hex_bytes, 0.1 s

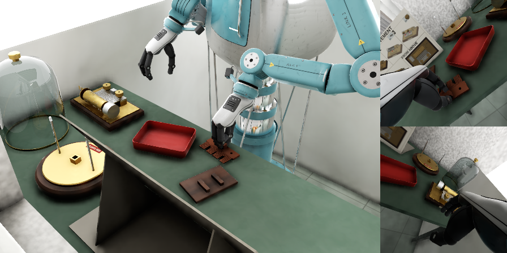R -102 522 1049, 0 100 0, -89 0 -46, 55, tips 15 12 124, 21 82 126, 4 82 125. L 83 596 777, 0 100 0, 66 0 75, 0, tips 15 -36 124, 19 -58 125, 6 -44 71. Base. Camera 617, -1 57 82, 100 1 0

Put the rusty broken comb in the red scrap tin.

8008008008008008006CB8008008008008008008008008007FF8017C7800800800FFF80080080080C80C7FD8008007F4800800800
